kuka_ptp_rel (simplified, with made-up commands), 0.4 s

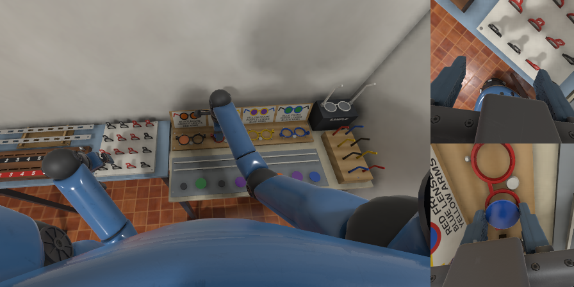R joints -19 24 79 0 -102 109, 549 -50 48, 0 0 -100, -100 -1 0, 45. L joints 33 -8 136 0 -106 -1, 369 399 155, 32 20 -93, 53 -85 0, 94. Torso joints 700. Base. Camera 95 -4 801, 47 -3 -88, -6 -100 0

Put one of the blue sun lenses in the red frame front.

R: PTP_REL {A1 -0.03, A2 -0.14, A3 -1.70, A4 -0.01, A5 1.84, A6 0.03}
R: GRIP(39.8)
